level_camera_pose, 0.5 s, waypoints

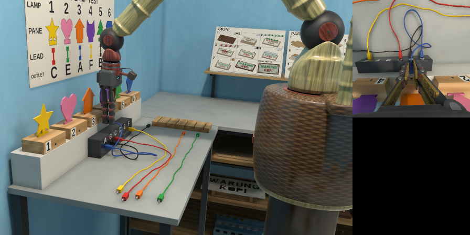R -219 345 1168, -2 100 1, -23 1 -97, 12. Base. Camera 471, 2 27 96, 100 -6 0
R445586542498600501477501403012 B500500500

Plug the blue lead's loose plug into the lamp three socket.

R443587543498600501477501403000
